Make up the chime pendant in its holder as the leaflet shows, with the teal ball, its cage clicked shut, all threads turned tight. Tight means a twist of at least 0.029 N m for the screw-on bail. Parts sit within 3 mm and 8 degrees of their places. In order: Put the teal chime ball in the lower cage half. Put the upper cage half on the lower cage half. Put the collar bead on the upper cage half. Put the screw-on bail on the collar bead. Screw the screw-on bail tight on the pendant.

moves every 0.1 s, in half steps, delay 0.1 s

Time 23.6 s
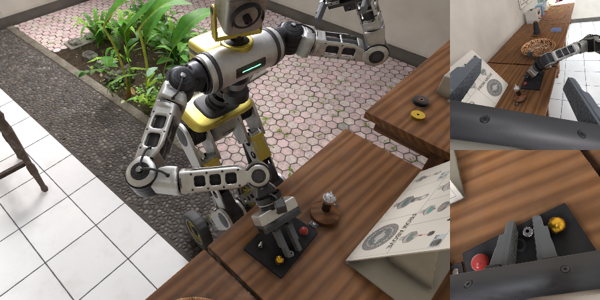C546 R535702355539568438416500446022e441668392 L569601470462519410420542543110e622655519

hold
hold
hold
R500500500500500500487
hold
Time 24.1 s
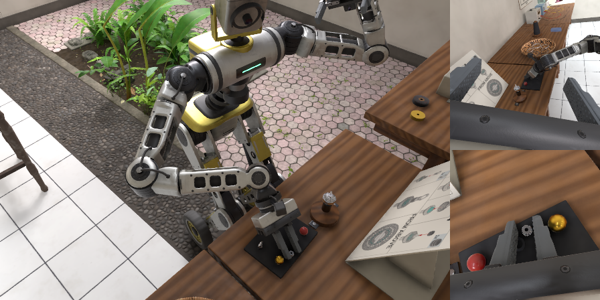C546 R535703355540568438416500446022e441669392 L569601470462519410420542543110e622655519

hold
hold
R500500500500500500496
R500500500500500500504
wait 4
R500482500e499486496
R500462500500498500500
R501442502500492500500
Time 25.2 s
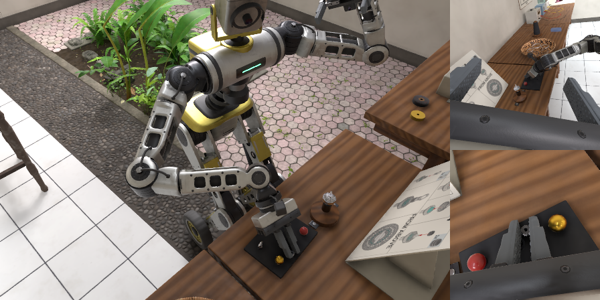C546 R535702355540568438416500446013e441668392 L569601470462519410420542543110e622655519

R506430509500484500500
R518424528500478500500
R532426549500472500500
R541436568500470500500
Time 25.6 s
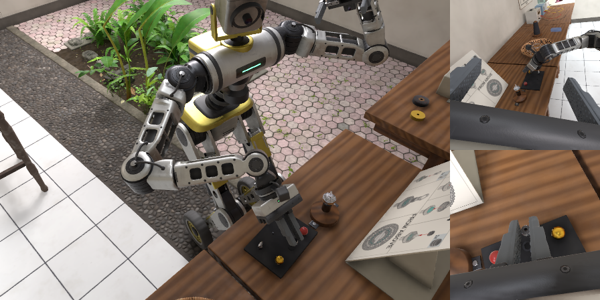C546 R537688357546568443421500438013e441663390 L569601470462519410420542543110e622655519

R546446577500470500500
R550462584500468500500e530484490
R550474586500464500500
R546488579500466500500
